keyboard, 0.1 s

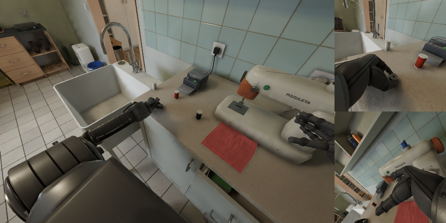R 317 245 175, -69 15 71, 71 -3 70, 81, tips 13 -10 103, 18 89 104, 3 90 105, -11 90 102, -24 88 86. L -38 484 492, 65 68 34, 47 0 -89, 9, tips 13 -24 104, 13 -53 105, 5 -38 52, -9 -36 47, -18 -35 43. Camera 499, 0 74 68, 100 0 0

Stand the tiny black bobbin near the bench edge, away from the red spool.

L> x9
